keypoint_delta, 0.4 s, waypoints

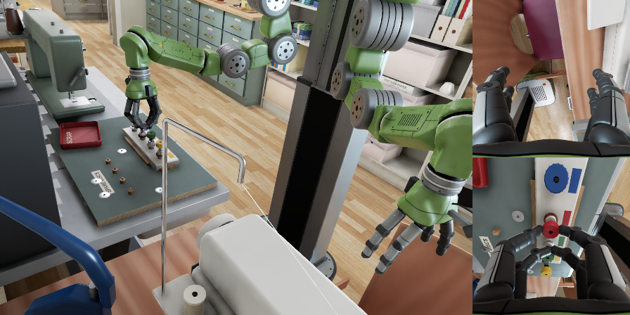R -234 523 1006, 10 99 -10, 72 0 69, 19, tips 19 -18 146, 18 17 146, -18 5 142, -18 -6 142. L 366 444 458, 0 100 0, -93 0 -38, 126, tips 18 74 147, 18 -74 147, -18 -74 147, -18 74 147. Base. Camera 625, 6 52 85, 99 -12 0

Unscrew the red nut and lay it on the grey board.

R500498500540500530480500523t499516493i501478490m500491495r500509496 L500500499500501504501499500 B500500500
